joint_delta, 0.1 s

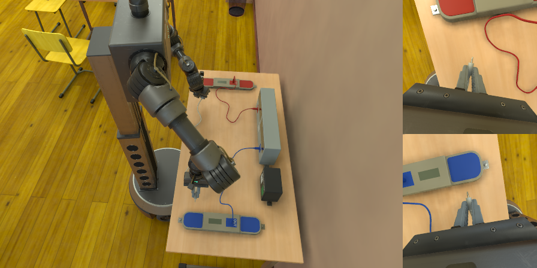R joints 54 46 -125 114 -66 -49 82, 206 -412 75, -8 -34 -94, -99 14 4, 10. L joints 6 31 -64 112 -10 -97 -49, 290 218 70, 23 31 -92, 82 -57 1, 10. Torso joints 927. Base. Camera 197 -904 1248, 4 58 -81, 100 -7 0

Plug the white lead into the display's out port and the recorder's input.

R533512501527507496392490 L506480525521478501428490 B500500500
